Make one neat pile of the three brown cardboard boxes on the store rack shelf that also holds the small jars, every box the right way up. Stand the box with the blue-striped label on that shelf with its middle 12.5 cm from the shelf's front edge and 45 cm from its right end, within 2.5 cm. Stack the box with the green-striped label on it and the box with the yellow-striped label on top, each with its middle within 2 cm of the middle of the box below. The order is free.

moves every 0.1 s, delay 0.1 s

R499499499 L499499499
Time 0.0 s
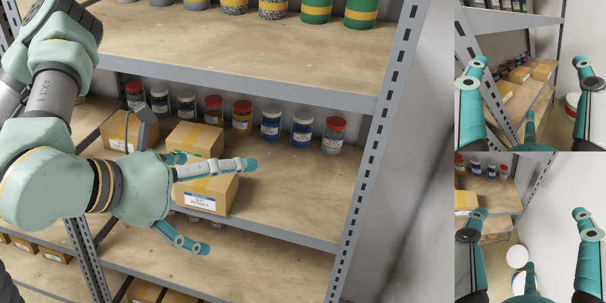C537 R493592351570551550556505417142t500418647i571541647m429541647e439549388 L366618454598507519520458412142t500582647i571459647m429459647e262666446

Rt500498499i502501499m498501499
Rt500490495i509505495m491505495
Rt500481488i518510489m482510489
R498498499t500476483i521512484m479512484
Rt500481485i517510486m483510486
Rt500490491
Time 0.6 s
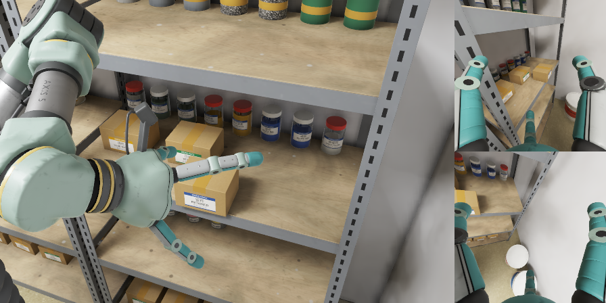C537 R493592351570551550556505417142t500397633i588551635m412551635e439549388 L366618454598507519520458412142t500582647i571459647m429459647e262666446

hold
Rt500500499
hold
R498499499498500500500
R498499500495500502500
R497501502488500504500
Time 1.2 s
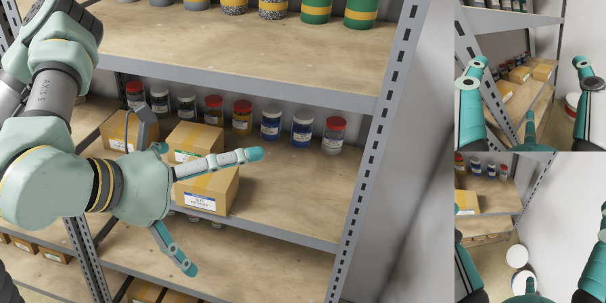C537 R493592351570551550556504417142t500391627i595555629m405555629e439549388 L366618454598507519520458412142t500582647i571459647m429459647e262666446

R496502505479500507500
R494503508471499509500
R494504510466500511500
R493505511463500512500
R493506512461501513500
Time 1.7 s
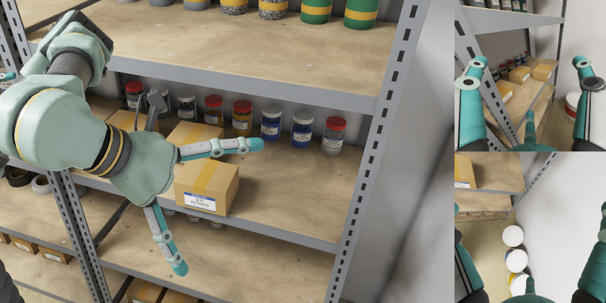C537 R491594353563572530557484419142t500391627i595555629m405555629e438559400 L366618454598507519520458412142t500582647i571459647m429459647e262666446

R493506512461501513500
R493506512461502512500
R493507512461503512500
R493507513461503512500e488569527
R493508514460503512500e487571522
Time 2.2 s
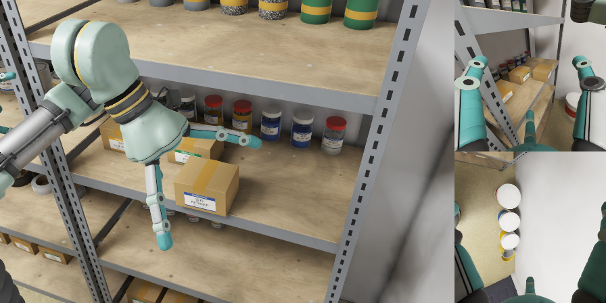C537 R488598357549586485561454435142t500391627i595555629m405555629e436584415 L366618454598507519520458412142t500582647i571459647m429459647e262666446

R493509514461503512500e487571517
R492510514461503511500e487570511
R493510514461503511500e487571506
R493511514461504511500e486568502
R493511515460504511500
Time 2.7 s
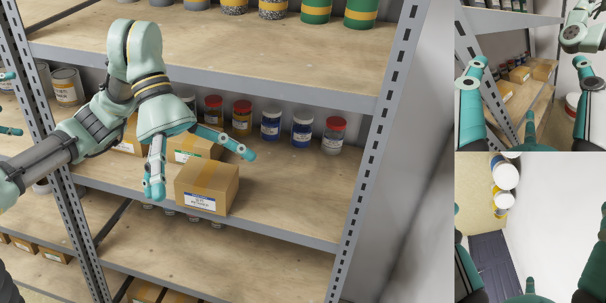C537 R485601361535571439567436463142t500391627i595555629m405555629e431611422 L366618454598507519520458412142t500582647i571459647m429459647e262666445

R493512515460504511500
R493512515460504511500
R494513515461504511500
R494514515461505511500
R494514515461505511500
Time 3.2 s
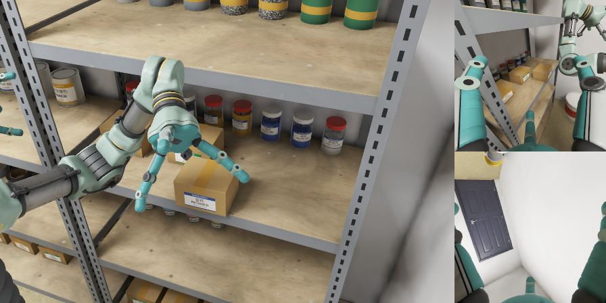C537 R482605367522533408576435495142t500391627i595555629m405555629e426638419 L366618454598507519520458412142t500582647i571459647m429459647e262666446

R494515515461505511500e485554476
R494515515461505511500
R494516516461506511500
R494517516461507510500
R494517516461507510500
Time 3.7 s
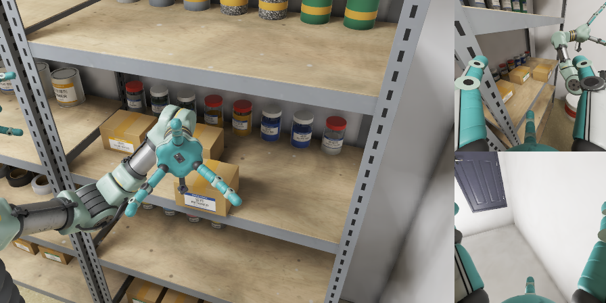C537 R480610373514483402585452521142t500391627i595555629m405555629e421660408 L366618454598507519520458412142t500582647i571459647m429459647e262666446

R494518516461508510500
R494519517461509510500e488539461
R495520518461510509500e489535460
R495521518461510509500e490533459
R495521519461511508500e491530456
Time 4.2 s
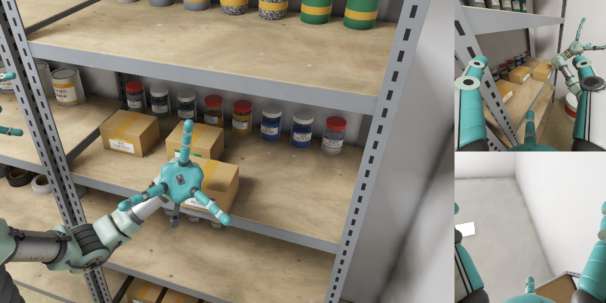C537 R478616381509436423593478529142t500391627i595555629m405555629e416677393 L366618454598507519520458412142t500582647i571459647m429459647e262666446

R495522519461511508500e492528454
R495523519461512507500e493525453
R496524520461513506500e494522453
R496526520461514505500e495519453
R497527521461514504500e495516453
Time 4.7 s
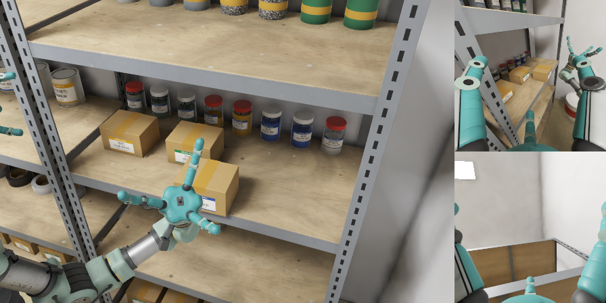C537 R476625390508407465598502519142t500391627i595555629m405555629e413688375 L366618454598507519520458412142t500582647i571459647m429459647e262666446

R497528522462514503500e495514453
R497528523462515502500e495512454
R497529523462515501500e495510455
R497530524461516500500e494508456
R498531524461516499500e494505458
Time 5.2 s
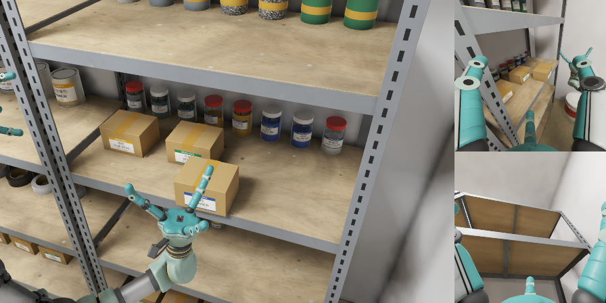C537 R475636401510402515599509495142t500391627i595555629m405555629e410694356 L366618454598507519520458412142t500582647i571459647m429459647e262666446

R499532524461516498500e494503459
R499533524462515498500
R500534525462515497500
R500534526462515497500
R501533526462515496500
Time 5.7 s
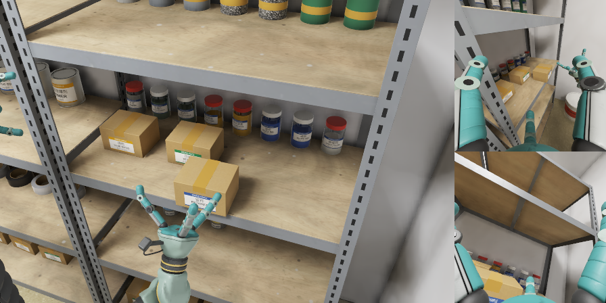C537 R475650413515422560596497472142t500391627i595555629m405555629e408696339 L366618454598507519520458412142t500582647i571459647m429459647e262666445

R501533525461514495500
R502533525461514495500
R503532525460512494500
R504531524460511494500
R505528523461508494500
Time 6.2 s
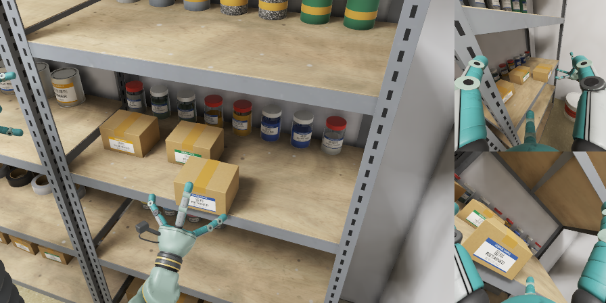C537 R476665425525461588588472462142t500391627i595555629m405555629e410693324 L366618454598507519520458412142t500582647i571459647m429459647e262666445

R505524521464506494500
R504519517470504495500
R503514512477503497500
R502509507485502498500
hold
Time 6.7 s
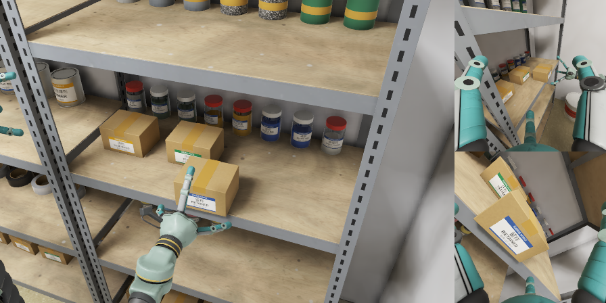C537 R478675433530499595583452473142t500391627i595555629m405555629e439673309 L366618454598507519520458412142t500582647i571459647m429459647e262666445

R499501500
hold
hold
hold
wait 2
R499497500
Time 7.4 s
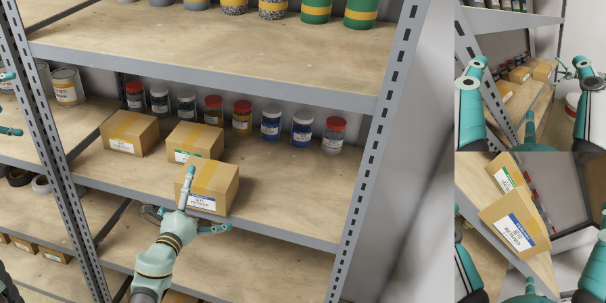C537 R478676433531503595583450475142t500391627i595555629m405555629e445667308 L366618454598507519520458412142t500582647i571459647m429459647e262666445

R498496499
hold
hold
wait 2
R503500512499500500500t500505504i495497503m505497503e504504514
R506502524e508506526
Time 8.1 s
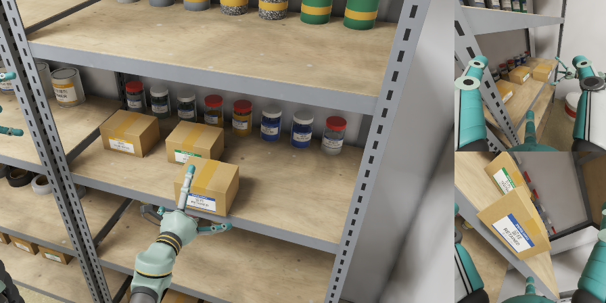C537 R478675433531503595583450475142t500391627i595555629m405555629e446667308 L366618454598507519520458412142t500582647i571459647m429459647e262666445

R509502532t500505504i495497503m505497503e511506534
R509502532t500505504i495497503m505497503e512503534
R507500525t500505504i495497503m505497503
R504499517t500504504i495497504m505497504
Rt500504503i496498504m504498504
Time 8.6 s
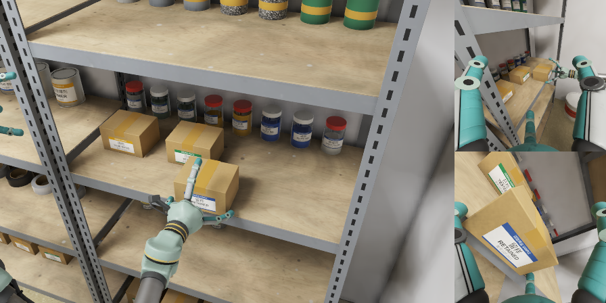C537 R482677443531504595583450475142t500399633i587550635m413550635e449669319 L366618454598507519520458412142t500582647i571459647m429459647e262666446

R500498503t500504503i497498503m501500501
Rt500500499i496498504m499501499
Rt500499500i495497504
Rt500499499i495497504
Rt500499500i494497504
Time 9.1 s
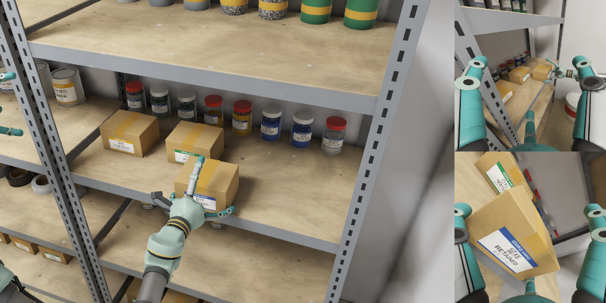C537 R482677446531504595583450475142t500401635i581547640m414550635e450668321 L366618454598507519520458412142t500582647i571459647m429459647e262666446

Ri495497504
Ri495497503
Ri495497503
Ri494497503
hold
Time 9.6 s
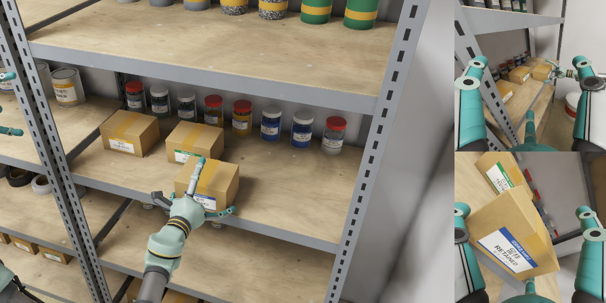C537 R482677446531504595583450475142t500400635i574543645m414550635e450668321 L366618454598507519520458412142t500582647i571459647m429459647e262666446

Ri496498501
Ri496497500
hold
Ri497498500
Ri496498500
hold
Ri497498500
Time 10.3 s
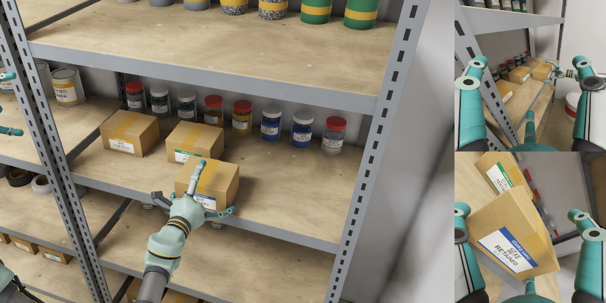C537 R482677446531504595583450475142t500400635i563536647m414550635e450668321 L366618454598507519520458412142t500582647i571459647m429459647e262666446

Ri497498500
Ri497498500
Ri497498500
Ri497498500
Ri497498500
Ri497498500
Ri497498500
Ri497498500
Ri497498500
Ri496498500
hold
Ri496498500
Ri496498500
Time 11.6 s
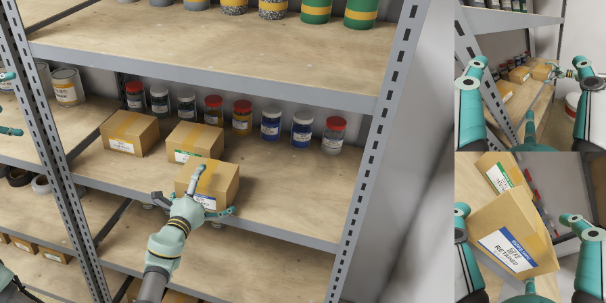C537 R482677446531504595583450475142t500400635i552530647m414550635e450668321 L366618454598507519520458412142t500582647i571459647m429459647e262666446

hold
Ri496498500
Ri496498500
Ri496498500
Ri496498500
Ri496498500
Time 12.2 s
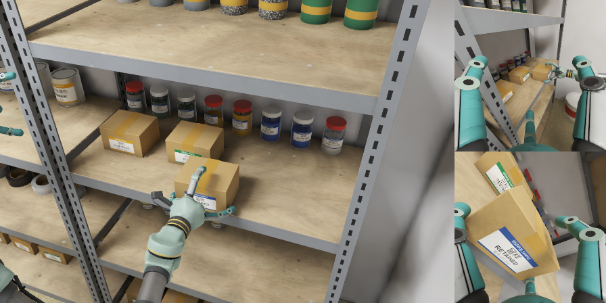C537 R482677446531504595583450475142t500400635i546527647m414550635e450668321 L366618454598507519520458412142t500582647i571459647m429459647e262666446

Ri496498500
Ri496498500
Ri496497500
Ri496497500
Ri496497500
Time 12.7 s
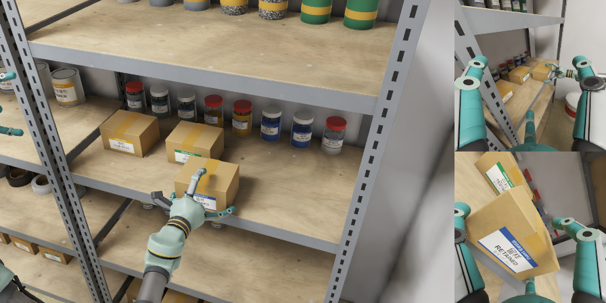C537 R482677446531504595583450475142t500400635i541524647m414550635e450668321 L366618454598507519520458412142t500582647i571459647m429459647e262666446

Ri495498500
Ri495498500
Ri495497500
Ri495497500
Ri495497500
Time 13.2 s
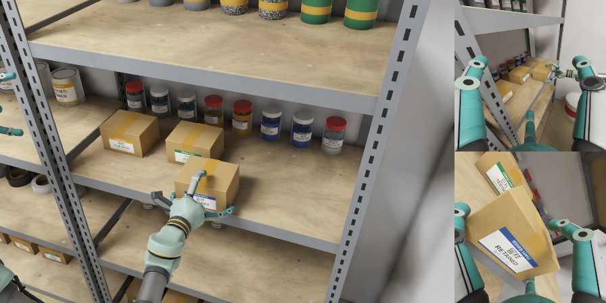C537 R482677446531504595583450475142t500400635i535520647m414550635e450668321 L366618454598507519520458412142t500582647i571459647m429459647e262666446

Ri495497500
Ri495497500
Ri495497500
Ri495497500
Ri495497500
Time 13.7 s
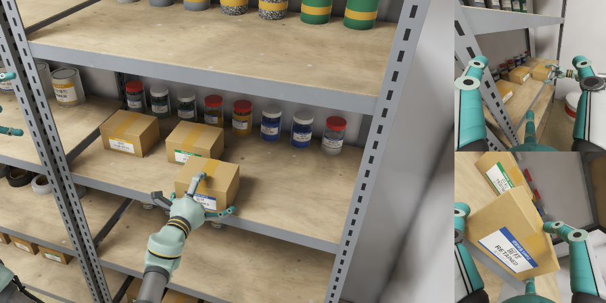C537 R482677446531504595583450475139t500400635i528516647m414550635e450668321 L366618454598507519520458412142t500582647i571459647m429459647e262666446

Ri495497500
Ri498499500
Rt500533514i487493494m512492507
Rt500544515i476486486m526484512
Rt500549513i467480477m538477513
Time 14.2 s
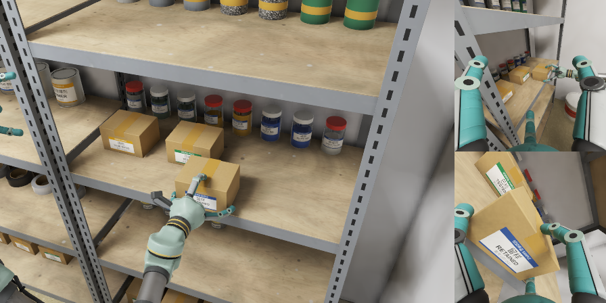C537 R482677446531504595583450475130t500407639i522515647m415551635e450668321 L366618454598507519520458412142t500582647i571459647m429459647e262666445

Rt500541509i468476476m539473514
Rt500537508i468475476m537474514
Rm535475513
Rt500535508
hold
R499495499t500535508m536475514
R502490498
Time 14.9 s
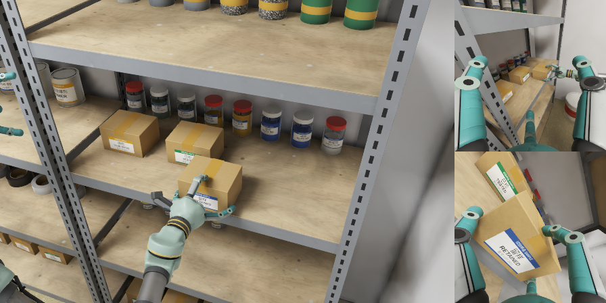C537 R482677446531504595583450475125t500413642i521517647m418552636e450668321 L366618454598507519520458412142t500582647i571459647m429459647e262666446

R509482497t500534508i469475477m537476513
R522474496501500499500
R536473498502500499500
R551481504503500499500t500533508m538476514
R557494512503500499500
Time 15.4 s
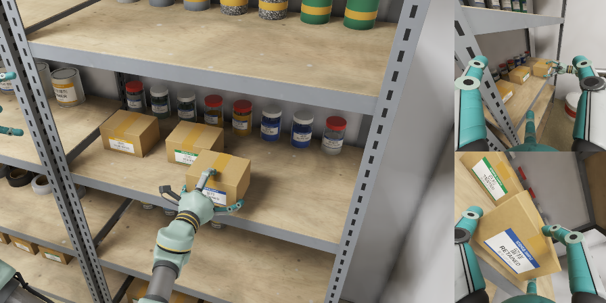C537 R488671445531504595583450475125t500413642i521517647m419552636e454663320 L366618454598507519520458412142t500582647i571459647m429459647e262666446

R557505519
R547511522502501499500t500532508i469476478m539475513
R533511519
R519508514
Rt500530508m539475513 L497498498
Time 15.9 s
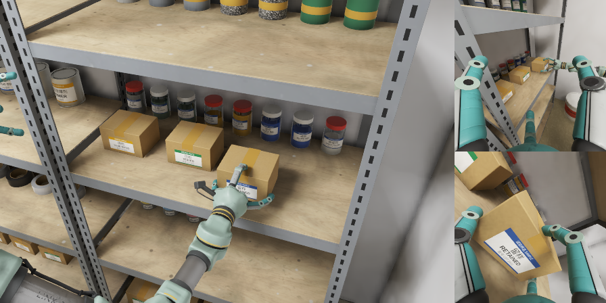C537 R510673453531501595582450474125t500413642i522517647m420552636e456665335 L366619454598507519520458412142t500582647i571459647m429459647e262666445

hold
hold
Ri468477479m540475513
hold
hold
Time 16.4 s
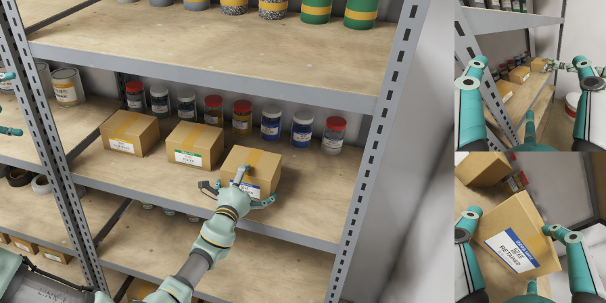C537 R511674454531501595582450473125t500412642i522517648m421552636e455666338 L366618454598507519520458412142t500582647i571459647m429459647e262666446

R499500499
R499502499500499500500t501531508m540473513
R499505499
R499506500499499500500
R498504500
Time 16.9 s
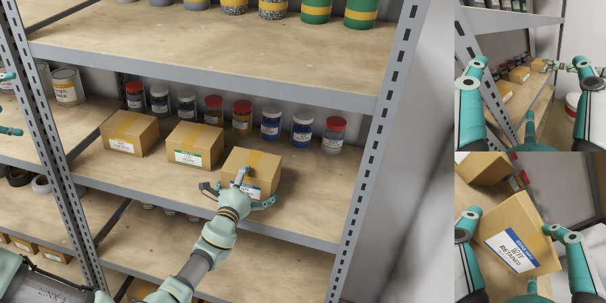C537 R511676454531501595583450474124t500412642i522517648m421553636e455666339 L366618454598507519520458412142t500582647i571459647m429459647e262666446

hold
Rt501531508m541473513
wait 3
R498499499500500500500t501525507i473482484m533478512
Rt500509504i489493496m512492507
Rt500499500i501500500m499500500
Rt500499500i501501500m498501500
Rt500498500i502501500m498501500
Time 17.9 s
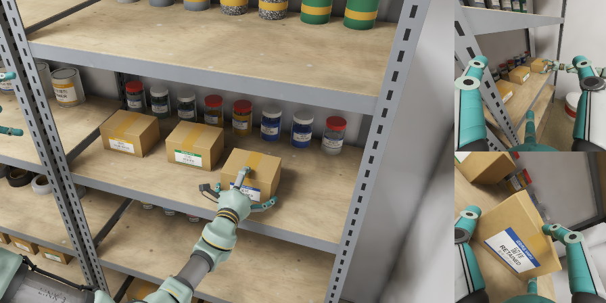C537 R511677454531502595583450474129t500410641i523518648m419554636e455666339 L366618454598507519520458412142t500582647i571459647m429459647e262666446

Rt500498500i503501499m498501500
Rt500497499i516507498m491501496
R499498499t500494495i529513498m490501494
Rt500487488i540520498m488499493
Rt500484486i545524491m495498497
Rt500489490i542523483
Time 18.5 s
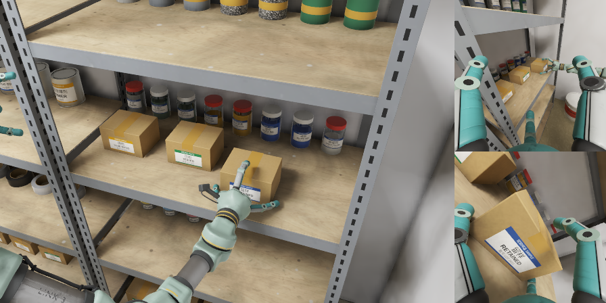C537 R511677454530502595583450475142t500403638i543527648m408557630e455666339 L366618454598507519520458412142t500582647i571459647m429459647e262666446

Rt500496496i531517481
Rt500499499i518510487
hold
hold
hold
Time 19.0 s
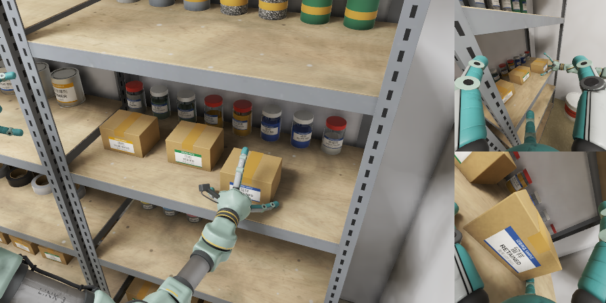C537 R511677454530502595583450475142t500391627i594554630m406554630e455666339 L366618454598507519520458412142t500582647i571459647m429459647e262666446

R496497494
R492495488
R482492483
R470490482
R453488490
